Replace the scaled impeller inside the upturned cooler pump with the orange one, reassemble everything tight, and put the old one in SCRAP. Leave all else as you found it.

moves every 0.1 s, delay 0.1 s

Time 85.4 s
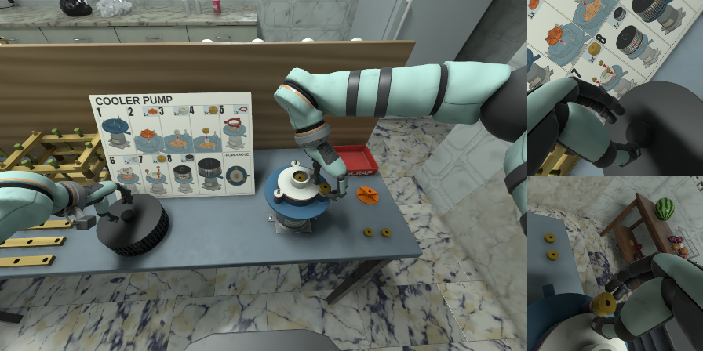C549 R532594321500600500546500411031t513518604i520561605m506562606e580537304 L412613319500600500486500401036t513485604i520437605m505437605e367576235 E498541

R502500499500553500500e529542493
R502499499500553500500
R502499499500554500500t500503500i500497500m500496499
R501499498500554500500t500504500i500496500m500494499
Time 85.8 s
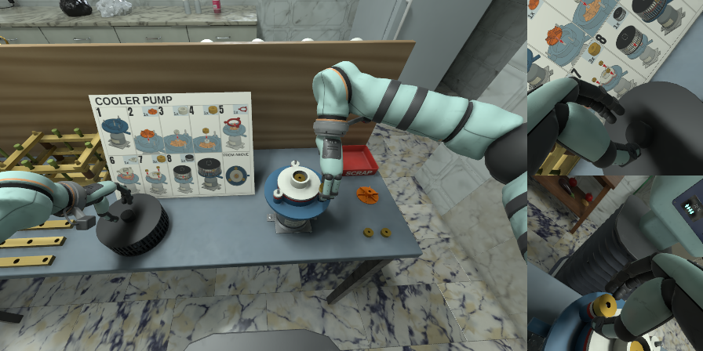C549 R533594322500600500467500406030t513518604i520561605m506561606e593555299 L412613319500600500486500401036t513485604i520437605m505437605e367576235 E498541

R501499498500555500500t500504500i500496500
R501499499500554500500t500504500i500496500m500495500
R500498499500552501500i500496500m500496500e522531474
R500498499500542501500t500499500i500498500m500501500
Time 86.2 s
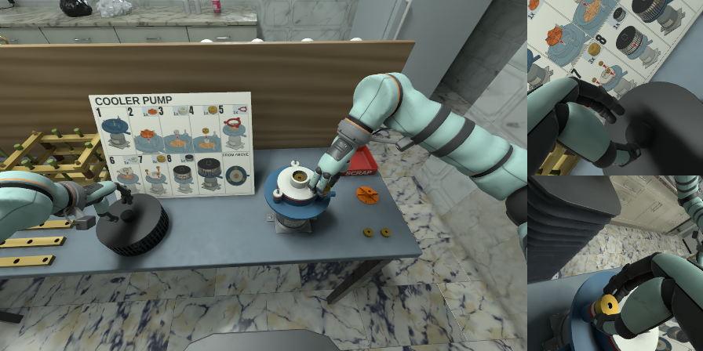C549 R532594322500600501408501460021t512521604i520555605m506555605e605569288 L412613319500600500486500401036t513485604i520437605m505437605e367576235 E498541

R500499499499526501500t502512497i499496499m499496498
R500499499499502500500t503524492i498491497m499489495
R500499499500479500500t503526490i498489496m499487495
R499499499500461500500t502519493i499492497m500490496
